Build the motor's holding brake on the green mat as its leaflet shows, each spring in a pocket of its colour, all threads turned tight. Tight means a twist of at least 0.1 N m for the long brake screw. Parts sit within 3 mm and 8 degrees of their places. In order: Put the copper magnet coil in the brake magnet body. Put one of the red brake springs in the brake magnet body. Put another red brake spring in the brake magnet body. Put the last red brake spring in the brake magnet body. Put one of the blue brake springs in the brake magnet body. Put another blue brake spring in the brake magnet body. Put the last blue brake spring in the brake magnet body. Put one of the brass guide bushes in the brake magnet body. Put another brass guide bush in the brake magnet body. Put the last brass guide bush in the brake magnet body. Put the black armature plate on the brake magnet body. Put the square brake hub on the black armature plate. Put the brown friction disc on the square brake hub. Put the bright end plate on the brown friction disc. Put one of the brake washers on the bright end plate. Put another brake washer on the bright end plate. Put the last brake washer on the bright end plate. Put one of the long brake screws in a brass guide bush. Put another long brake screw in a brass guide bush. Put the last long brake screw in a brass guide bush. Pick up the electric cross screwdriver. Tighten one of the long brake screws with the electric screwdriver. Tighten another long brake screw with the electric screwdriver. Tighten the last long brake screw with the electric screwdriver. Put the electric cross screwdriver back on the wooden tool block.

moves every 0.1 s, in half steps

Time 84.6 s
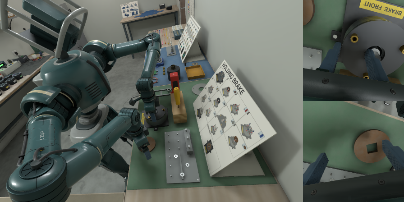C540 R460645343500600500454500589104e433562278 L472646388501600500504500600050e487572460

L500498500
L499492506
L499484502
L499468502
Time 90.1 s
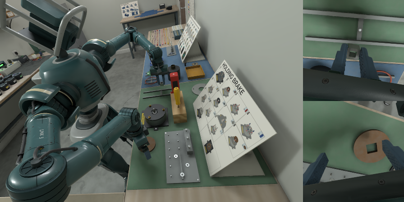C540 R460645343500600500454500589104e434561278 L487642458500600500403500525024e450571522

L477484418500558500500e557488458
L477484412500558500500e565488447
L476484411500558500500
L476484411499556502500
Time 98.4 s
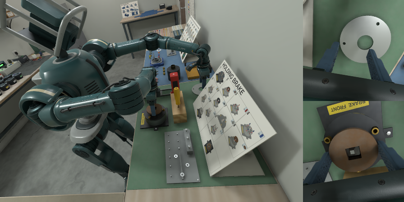C540 R475640399493599492503509600087e468562333 L550644438501600500504500600054e485575474

R498502499
R496500498
R497500496502500496500
R497500496504500495500
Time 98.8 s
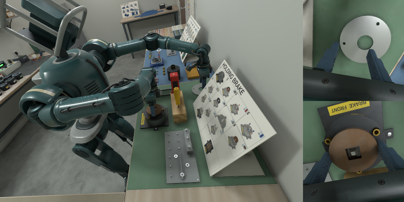C540 R474640399494600493503508600087e468562332 L550644438500600500504500600054e485575474

R498502499509500491500
R497502501512500488500
R498500499509500491500
hold
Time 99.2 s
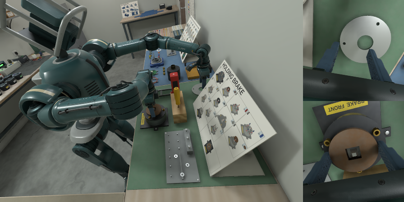C540 R474641398501600499503501600087e467561328 L550644438500600500504500600054e485575474

R500500500
hold
R500502500
R500508500 L498502504500494500500
R500516500 L496506509500486500500
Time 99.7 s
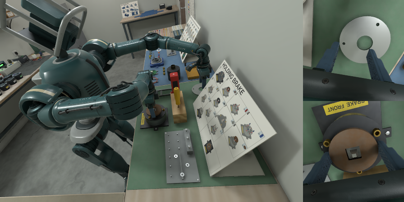C540 R474642398500600499503501600087e467562328 L550644439500600500501500600054e485575474

R502514501 L493510519500474500500
L491512524500462500500
L488516530500456500500
L488518534500452500500
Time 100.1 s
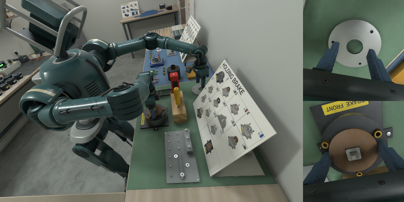C540 R474643399500600499503501600087e467563328 L548647444500600500472500596054e483576479

L488518534500450500500
L487516532500450500500e489494528
L488516530500456500500
L491516524500462500500
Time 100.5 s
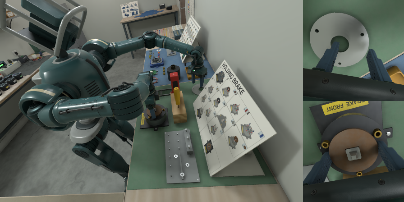C540 R474643399500600499503501600087e467563328 L545651451500600500441500581054e481575485

L492526516500472500500
L497532512500484500500
L499530506500494500500
L499522502
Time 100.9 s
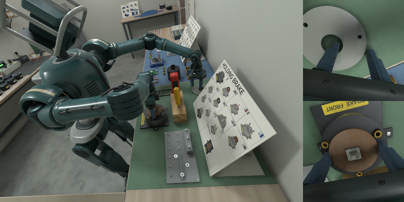C540 R474643399500600499503501600087e467563329 L544657453500600500432500574054e480578487

hold
hold
L501500498
hold
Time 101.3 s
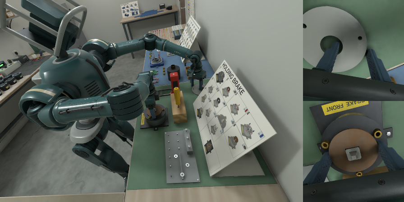C540 R474643399500600499503501600087e467563329 L544658453500600500433500574054e481579486

R500500500500500500510 L500500500500500500460
L500500500500500500460
L500500500500500500460
L500500500498498499490
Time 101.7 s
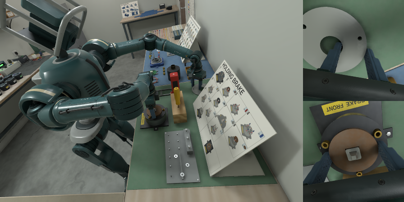C540 R474643399500600499503501600091e467563329 L544658453500600500433500574045e481579486

L500500500498498499490
L500500500500500500490
R500498500 L500498500
R500488500 L500486500
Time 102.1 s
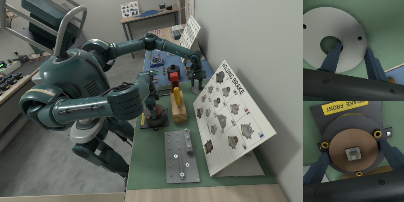C540 R474643399500600499503501600097e467563329 L544658453500600500432500574045e480579486

R499476497 L500468500
R503462484 L498436499
R508460468500500500460 L489412499498502499500
R516478443500500500460 L466416502498506499500
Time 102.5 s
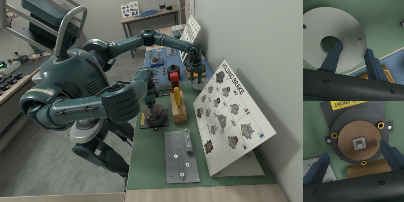C540 R476636394500600499503501600090e466559324 L542644453500600500433500575045e479573490

R524498421500500500460 L440438505498510499500
R527510409500500500460e470502422 L415464506498514499500
R527514405500502500460e466500427 L401484509498516499500
R529514405500500500460 L394494510500516500500
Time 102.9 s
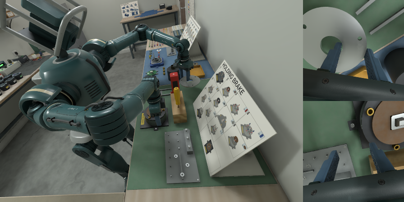C540 R482638374500600500504500600054e460559308 L523638455501600500442501581045e470568504

R529512405500500500464 L393496511499516502500
R530512404 L394494510499518502500e445492556
R530514404 L392496509498518499500
R529512405 L393496507498518499500
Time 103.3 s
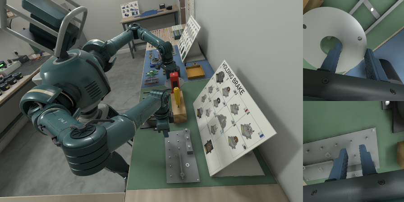C540 R489640353500600500504500600023e451561294 L500637457501600500453501588045e458567516

R527512409 L394496505499516502500
R523512423e471504468 L397494493499518502500
R518510438e479500479 L401494475500522500500
R513504458 L421496447500522500500
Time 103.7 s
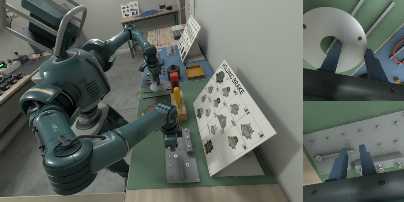C540 R494643337500600500504500600023e445563287 L478636454501600501466500594045e450568522

R508504473 L444496421499522502500
R506502487 L472494400497522501500
L488494395497518501500e589486414
L496494392498516499500e586486401
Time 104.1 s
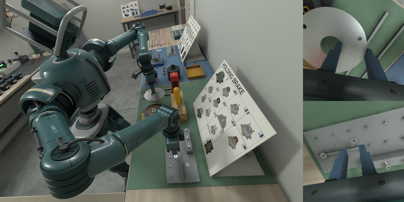C540 R495643335500600500504500600023e443563286 L473636433500600501480499598045e466566509

L498494391498518499500e575490396
L497494393497518501500e562494392
L497494393497516501500e551496391
L499494394496516498500e540498393
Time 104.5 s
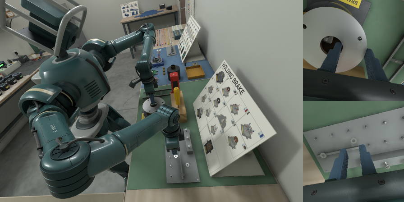C540 R495643335500600500504500600023e444563286 L473635409500600501493499600045e481564485

L498494397496518498500e529502396
L498494411498516499500e519502412
L499494427497512501500e511502430
L502502454
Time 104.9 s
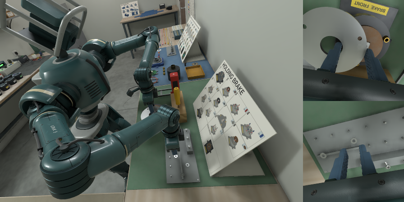C540 R495643335500600500504500600023e443563286 L472635391500600501504499600045e486565465

L502506477498504499500
L500504491498502499500
hold
L500498500
hold
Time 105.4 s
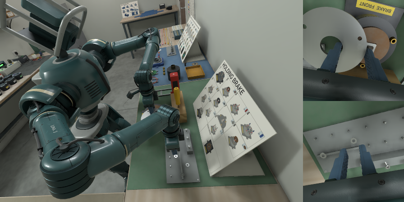C540 R495643335500600500504500600023e443563286 L472636390500600500505500600045e487566462

L501498503
L501496512
L501496522
L502498543
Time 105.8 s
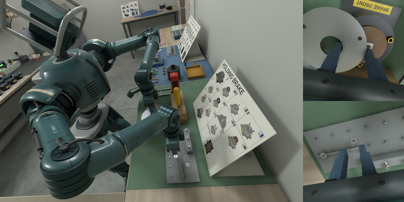C540 R495643335500600500504500600023e443563286 L473636392500600500505500600045e486566465

L502498561
L502498565497502501500
L503500559
L503508541498500499500
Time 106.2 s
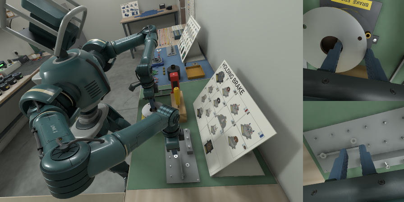C540 R495643335500600500504500600023e443563286 L473637405500600499506501600045e483566479

L501518525
L499520511
L499514502
L501506498
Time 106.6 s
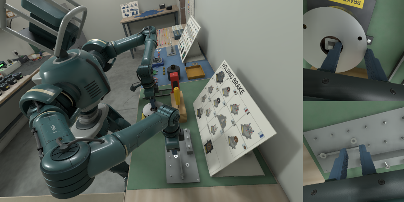C540 R495643335500600500504500600023e443563286 L473641409500600500505500600045e483568482

hold
hold
hold
R500514500
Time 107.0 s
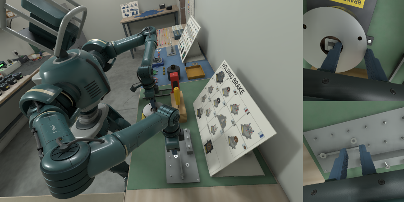C540 R495643335500600500504500600023e443563286 L473641409500600499505501600045e483568482

R500532500
R499548502 L501498498
R499556502498500499500 L501500498
R500546500
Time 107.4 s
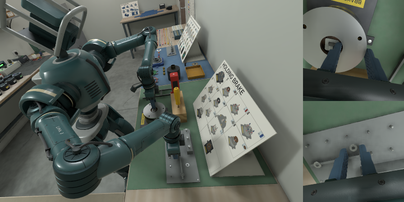C540 R495654335500600499504501600023e445568287 L474641408500600499505501600045e483568481

R500530500
R500514500
hold
hold
hold
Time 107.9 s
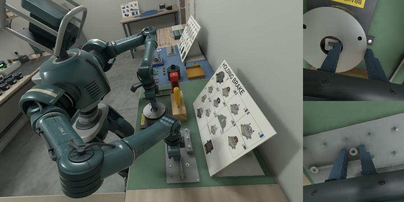C540 R495656335500600499504501600023e446570288 L473641408500600499505501600045e483568481

R498500499500500500488 L498500499500500500510
L498500499500500500503
R500500500
hold
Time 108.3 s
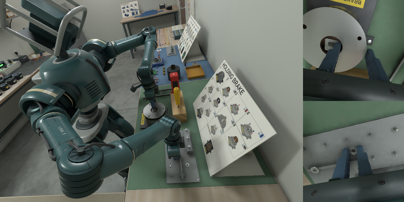C540 R495656335500600499504501600015e446570287 L473641408500600499505501600047e483568481

hold
R500494500 L500498500
R500488500 L500490500
R500474500 L500478500
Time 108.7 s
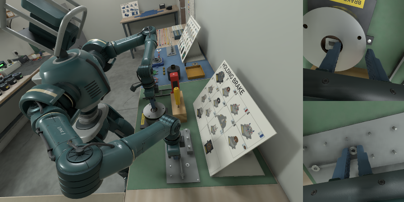C540 R495654335500600499504501600015e446569287 L473640408500600499505501600048e483568482

R499460502 L502466501500500500515e496472503
R498438510e495464497 L514452518e488466521
R493424523 L528442535
R483436554 L540440552
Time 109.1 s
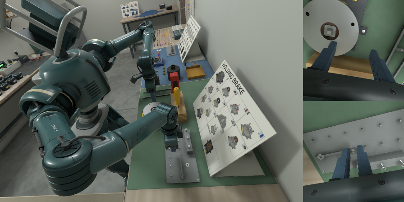C540 R493641339501600499504501600015e445563287 L477629413500600499505501600063e480562487

R473462580 L547444560
R467482593 L552446562
R467492599 L552446564502498501500
R466498601e544490556 L552446564
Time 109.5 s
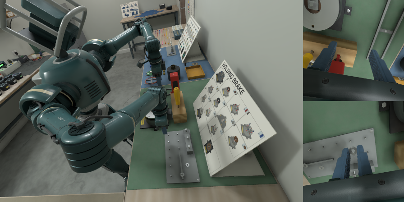C540 R487637357500600498504502600015e452560295 L487618426500600499505501600063e472558500

R466496601e544490563 L552446564
R466496601e543492569 L552446564
R466498601e540494574 L552448564500498500500
R466498601 L551448561
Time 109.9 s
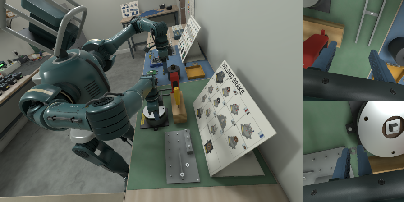C540 R479636379501600498504502600015e461558311 L498607440500600499504501600063e465556508

R468496600 L547450560
R467496599 L542456551
R467496597 L534466540
R472498584 L522478528
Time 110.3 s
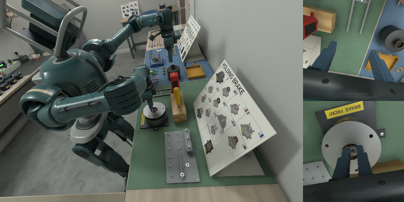C540 R471636403501600498504501600015e467558330 L508596452500600499504501600063e462555510

R477502567 L514486518
R487512538
R495518515 L502498501
hold
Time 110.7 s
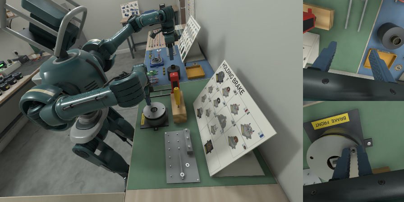C540 R468638410501600499504501600015e468560339 L509595453500600500504500600063e462555511

R500504500
hold
hold
R503504499
R504508500
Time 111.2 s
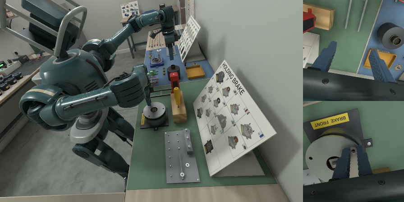C540 R469639410501600499504501600015e468561339 L509595453500600500504500600063e462555511

R503508499
R500506500
R500504500
R500502500500500500510
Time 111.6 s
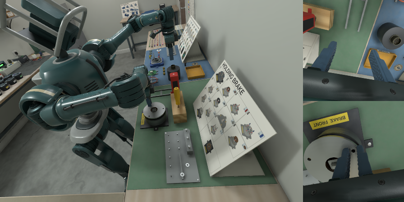C540 R469640410501600499504501600015e469562339 L509595453500600500504500600063e462555511

R500502500500500500506
hold
hold
R500498500
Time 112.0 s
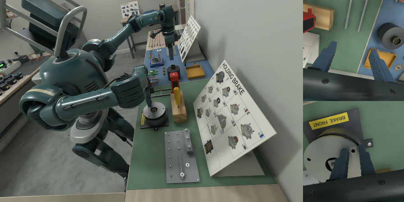C540 R469640410501600499504501600021e469562339 L509595453500600500504500600063e462555511

R500488500
R502476496
R509472476
R520474454500500500503
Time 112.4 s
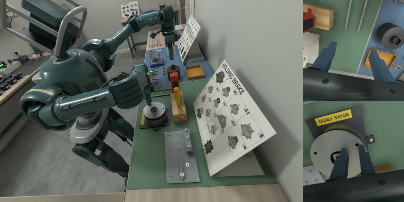C540 R470635407501600499504501600021e468559337 L509595453500600500504500600063e462555511

R531488430e488484432
R534504414
R537510407
R538512405500500500500
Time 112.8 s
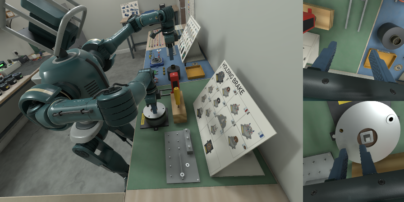C540 R478636388501600499504501600024e465558320 L509595453500600500504500600063e462555511

R538512405
R538510405
R540510406
R540510406
